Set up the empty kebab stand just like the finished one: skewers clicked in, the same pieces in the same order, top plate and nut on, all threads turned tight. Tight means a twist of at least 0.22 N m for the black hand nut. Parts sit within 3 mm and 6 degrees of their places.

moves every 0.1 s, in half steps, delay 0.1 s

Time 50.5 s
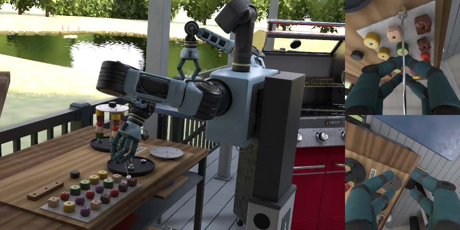C514 R525573752500600500600500498027t519478631i519522631m481522631r481478631e595548743 L462629616463586464570500428000t519504629i519499628m481495630r481505631e463551569

L508522513500524500500
L508522513500524500500
L508522515500524500500t500487493e499502520
L508522515500524500500t500487494r500477488
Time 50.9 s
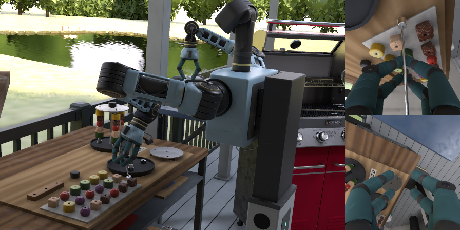C514 R525573752500600500600500498027t519478631i519522631m481522631r481478631e595548743 L463633619458586469559500419000t519506630i519498628m481495630r481505630e463552571

L506520513500522500500m500523487r500477487
L506518511502520500500
L505512505502514500500r500477487
Lt500487493
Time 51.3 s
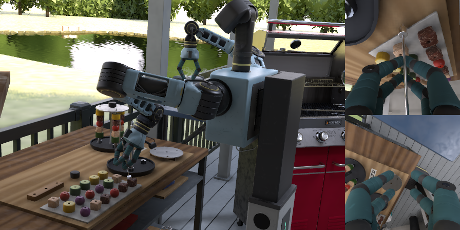C514 R525573752500600500600500498027t519478631i519522631m481522631r481478631e595548743 L464636622455585475549500413000t519506630i519498629m481495631r481505631e463553574

hold
L500500498t500489495i500513493m500521489r500479489
Lt500487493i500515491m500523487r500477487
Li500516491
